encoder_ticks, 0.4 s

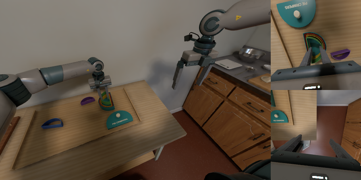R joints -20 133 22 121 -55 68 -140, 466 -361 282, 0 0 -100, 0 -100 0, 128. L joints 89 20 -95 80 -90 85 -112, 685 78 72, 0 0 -100, -14 99 0, 33. Torso joints 720. Base. Camera 138 -21 593, 73 -17 -66, -23 -97 0
1826,3559,2304,3421,1417,2827,455,128,3058,2273,973,2954,1019,3012,772,33,720,0,0,2048

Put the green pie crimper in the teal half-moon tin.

1826,3559,2304,3421,1417,2827,455,128,3050,2275,969,2957,1013,3005,772,37,720,0,0,2048
